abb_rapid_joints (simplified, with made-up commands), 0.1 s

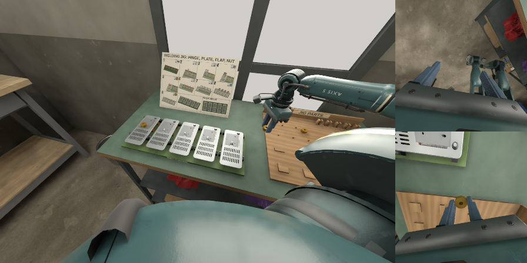R joints 73 93 -80 107 -91 82 -55, 350 -485 81, 1 0 -100, 94 -35 1, 27. L joints 138 83 -120 130 -74 100 44, 309 331 209, 0 0 -100, -5 -100 0, 94. Torso joints 372. Base. Head -25 46. Camera 102 -34 481, 63 -30 -72, -43 -90 0
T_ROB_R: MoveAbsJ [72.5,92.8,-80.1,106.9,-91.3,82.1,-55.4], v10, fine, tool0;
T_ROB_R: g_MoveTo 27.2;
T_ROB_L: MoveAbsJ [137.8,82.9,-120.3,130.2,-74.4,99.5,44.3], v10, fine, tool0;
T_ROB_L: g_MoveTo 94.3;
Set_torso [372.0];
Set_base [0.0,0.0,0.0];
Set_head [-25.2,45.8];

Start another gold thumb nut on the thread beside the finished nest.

T_ROB_R: MoveAbsJ [72.7,84.9,-78.2,109.0,-93.1,84.9,-62.0], v400, fine, tool0;
T_ROB_R: g_MoveTo 14.2;
T_ROB_L: MoveAbsJ [137.9,82.9,-120.3,130.2,-74.4,99.5,44.3], v10, fine, tool0;
